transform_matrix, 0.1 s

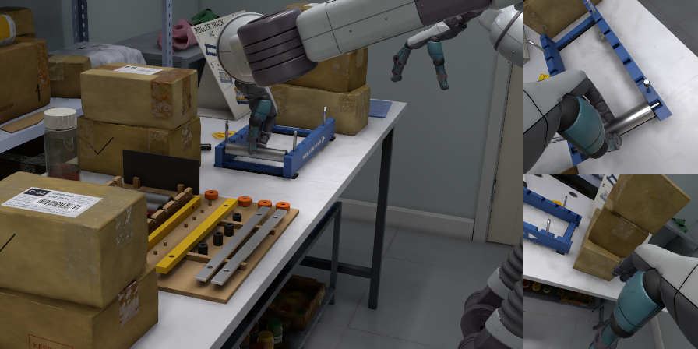R 304 -562 167, 0 0 -100, 94 -34 0, 119, tips 21 -14 152, 30 130 154, 6 130 155. L 641 -140 57, 2 39 -92, 5 92 39, 12, tips 21 -35 153, 23 -79 155, 8 -56 79. Base. Camera 146 1513 617, 26 -90 -34, -96 -29 3
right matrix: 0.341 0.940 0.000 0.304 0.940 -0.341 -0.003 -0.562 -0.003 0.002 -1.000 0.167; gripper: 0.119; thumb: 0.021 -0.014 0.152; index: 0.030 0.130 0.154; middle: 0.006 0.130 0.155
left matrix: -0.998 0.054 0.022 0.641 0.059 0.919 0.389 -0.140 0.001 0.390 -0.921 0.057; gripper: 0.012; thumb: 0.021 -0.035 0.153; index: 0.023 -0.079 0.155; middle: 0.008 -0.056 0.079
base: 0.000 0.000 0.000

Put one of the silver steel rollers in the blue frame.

right matrix: 0.341 0.940 0.001 0.304 0.940 -0.341 -0.003 -0.562 -0.003 0.002 -1.000 0.167
left matrix: -0.998 0.054 0.023 0.641 0.059 0.919 0.389 -0.140 0.000 0.390 -0.921 0.054; gripper: 0.000; thumb: 0.023 -0.050 0.149; index: 0.025 -0.063 0.150; middle: 0.008 -0.056 0.078
